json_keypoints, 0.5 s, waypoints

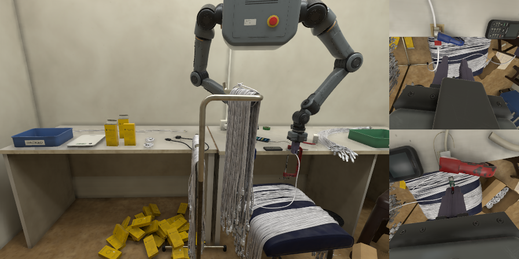R 110 -292 15, 1 2 -100, 25 -97 -1, 4. L 54 -35 77, 9 -25 -96, 11 -96 26, 26. Base. Camera -1056 91 440, 95 19 -27, 20 -98 2
{"right": {"points": [108.0, -293.5, 135.0, 106.7, -280.1, 15.2, 112.7, -303.1, 14.9]}, "left": {"points": [43.1, -4.8, 192.3, 56.9, -56.8, 82.6, 51.7, -12.9, 70.7]}, "base": [0.0, 0.0, 0.000]}

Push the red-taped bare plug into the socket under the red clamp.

{"right": {"points": [112.5, -292.8, 135.0, 111.6, -281.1, 15.1, 116.7, -300.7, 14.9]}, "left": {"points": [51.1, -9.3, 194.5, 55.9, -75.3, 91.8, 52.7, -33.0, 74.6]}}
